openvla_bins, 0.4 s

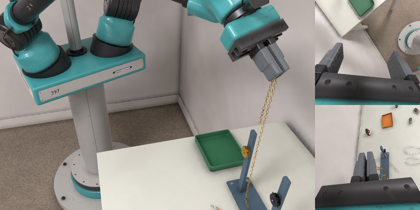R 201 -60 532, 46 86 -22, -89 43 -16, 4. L 143 -267 873, 8 96 27, -81 -9 57, 94. Camera 1463, -1 -79 -61

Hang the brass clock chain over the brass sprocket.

127 131 133 130 129 130 0 128 128 128 128 128 128 255
